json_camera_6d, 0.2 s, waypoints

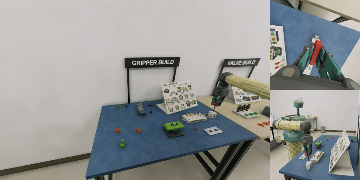R 711 118 788, 0 92 38, 20 37 -91, 19. Base. Camera 559, 0 -92 -39
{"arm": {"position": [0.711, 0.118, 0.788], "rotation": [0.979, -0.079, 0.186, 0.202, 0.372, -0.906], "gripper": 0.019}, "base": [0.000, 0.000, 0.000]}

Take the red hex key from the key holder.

{"arm": {"position": [0.708, 0.086, 0.774], "rotation": [0.976, -0.083, 0.202, 0.219, 0.371, -0.903], "gripper": 0.000}, "base": [0.000, 0.000, 0.000]}
